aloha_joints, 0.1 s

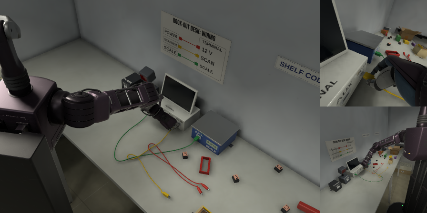R joints 67 35 -126 55 -121 70 1, 498 -426 46, 36 -29 -89, -56 -83 5, 4, tips 14 28 104, 14 53 105, 5 38 53, -8 36 47, -18 35 42. Torso joints 849. Base. Camera -549 -509 1139, 73 11 -68, 16 -99 1
[1.177, 0.609, -2.207, 0.967, -2.117, 1.228, 0.022, 0.05, 0.014, 0.028, 0.104, 0.014, 0.053, 0.105, 0.005, 0.038, 0.053, -0.008, 0.036, 0.047, -0.018, 0.035, 0.042, 0.849, 0.000, 0.000, 0.000]

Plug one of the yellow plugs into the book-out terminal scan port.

[1.168, 0.593, -2.202, 0.926, -2.107, 1.227, 0.006, 0.00, 0.015, 0.044, 0.099, 0.016, 0.038, 0.100, 0.005, 0.037, 0.054, -0.009, 0.035, 0.047, -0.018, 0.035, 0.042, 0.849, 0.000, 0.000, 0.000]
